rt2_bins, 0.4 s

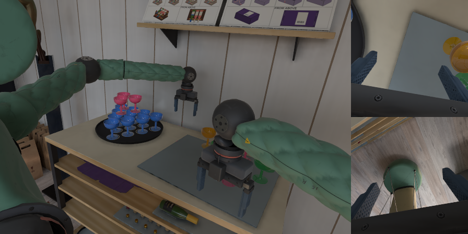R 482 -205 235, 0 0 -100, 0 -100 0, 110. L 975 343 189, 0 0 -100, 26 -97 0, 108. Base. Camera 81 -407 611, 68 63 -37, 69 -72 6

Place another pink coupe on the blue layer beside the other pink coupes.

0 128 127 128 128 128 128 0 147 56 113 129 128 176 5 128 128 128
